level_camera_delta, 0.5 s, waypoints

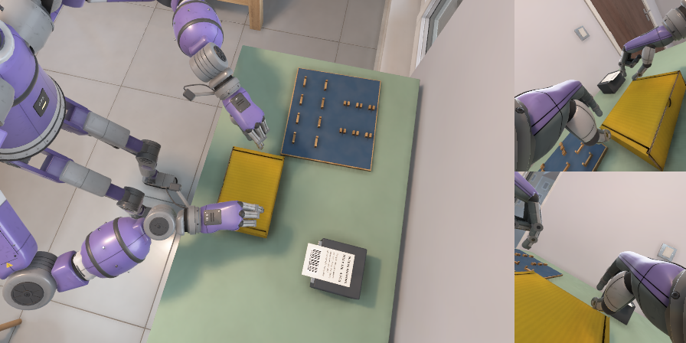R -28 809 168, 68 72 13, 73 -68 -4, 7, tips 16 31 123, 16 63 125, 6 43 73, -10 41 65. L -28 796 350, 26 93 -27, -59 38 71, 17, tips 15 -24 124, 15 -69 125, 6 -44 74, -10 -40 66. Base. Camera 912, -3 95 32, 100 3 0

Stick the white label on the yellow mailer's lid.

R590523397516500471506t499495501i499503501m500500501r500500500 L530492476519535516499t499500500i500500500m500500500r500500500 B500500500
